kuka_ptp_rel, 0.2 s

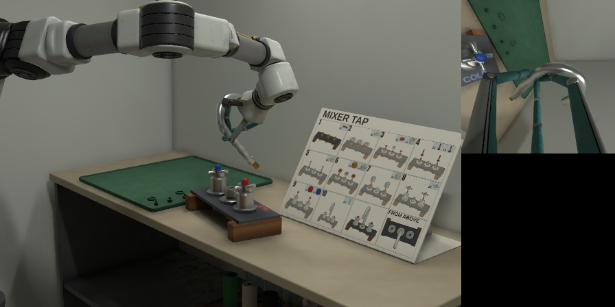R joints 60 110 -73 98 159 -57 -49, 425 -528 203, 57 63 -53, 73 -10 67, 15, tips 0 -25 199, 1 5 198, -11 3 197. Torso joints 366. Base. Camera -1253 -1153 571, 91 34 -24, 35 -94 1

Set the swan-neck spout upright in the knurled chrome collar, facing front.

PTP_REL {A1 6.10, A2 1.27, A3 -5.06, A4 -1.24, A5 1.35, A6 -3.03, A7 6.52}
GRIP(0.0)
